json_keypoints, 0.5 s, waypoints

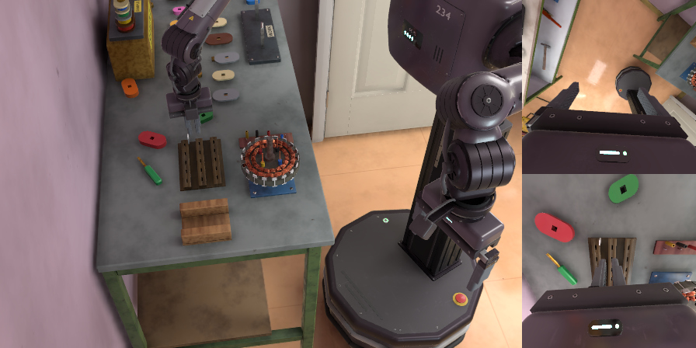R 512 -388 87, 0 0 -100, -94 34 0, 10. L 459 407 469, 0 0 -100, 0 -100 0, 110. Base. Camera 952 705 1269, -33 -56 -76, -85 53 -3
{"right": {"points": [512.3, -388.5, 207.1, 526.2, -393.4, 87.1, 497.7, -383.1, 87.2]}, "left": {"points": [459.5, 406.9, 588.6, 459.3, 341.8, 468.7, 459.3, 471.8, 468.6]}, "base": [0.0, 0.0, 0.000]}

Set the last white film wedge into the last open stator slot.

{"right": {"points": [519.3, -425.4, 175.8, 532.6, -432.4, 55.7, 506.1, -417.6, 55.8]}, "left": {"points": [459.6, 407.0, 588.4, 459.5, 341.9, 468.4, 459.5, 471.9, 468.3]}, "base": [-0.5, -0.6, -0.001]}
